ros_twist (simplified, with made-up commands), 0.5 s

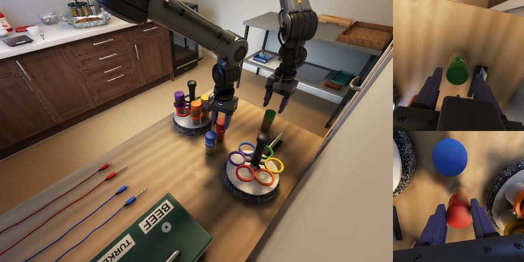R 432 40 99, 0 0 -100, -97 -26 0, 40. L 541 238 129, 0 1 -100, 100 0 0, 54. Base. Camera 738 -401 579, -50 50 -70, 71 70 -1

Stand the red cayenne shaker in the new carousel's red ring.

right_twist: {linear: {x: -0.078, y: -0.099, z: 0.126}, angular: {x: -0.01, y: 0.01, z: -0.14}}
right_gripper: {position: 0.030}
left_twist: {linear: {x: 0.000, y: 0.000, z: 0.000}, angular: {x: 0.00, y: 0.00, z: 0.00}}
left_gripper: {position: 0.054}
cmd_vel: {linear: {x: 0.000, y: 0.000}, angular: {z: 0.000}}
